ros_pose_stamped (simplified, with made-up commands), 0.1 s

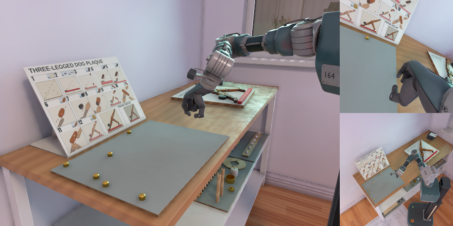R 394 -301 68, 2 8 -100, 36 -93 -6, 12, tips 17 28 107, 17 66 108, 7 44 74, -10 41 66, -22 38 59. Base. Camera 702 527 368, -25 -92 -31, -97 26 0
pose: {position: {x: 0.3938, y: -0.3007, z: 0.0678}, orientation: {x: -0.982, y: -0.184, z: -0.017, w: 0.035}}
gripper: {position: 0.0117}
thumb: {thumb_x: 0.0175, thumb_y: 0.0282, thumb_z: 0.1066}
index: {index_x: 0.0175, index_y: 0.0658, index_z: 0.1078}
middle: {middle_x: 0.0066, middle_y: 0.0439, middle_z: 0.0742}
ring: {ring_x: -0.0102, ring_y: 0.0406, ring_z: 0.0656}
little: {little_x: -0.0218, little_y: 0.0385, little_z: 0.0593}
base: {forward: 0.0000, left: 0.0000, turn_left: 0.000}

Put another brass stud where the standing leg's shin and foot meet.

pose: {position: {x: 0.4343, y: -0.2447, z: 0.0680}, orientation: {x: -0.975, y: -0.218, z: -0.018, w: 0.030}}
gripper: {position: 0.0115}
thumb: {thumb_x: 0.0175, thumb_y: 0.0283, thumb_z: 0.1066}
index: {index_x: 0.0172, index_y: 0.0663, index_z: 0.1086}
middle: {middle_x: 0.0066, middle_y: 0.0439, middle_z: 0.0743}
ring: {ring_x: -0.0102, ring_y: 0.0406, ring_z: 0.0652}
little: {little_x: -0.0213, little_y: 0.0383, little_z: 0.0592}
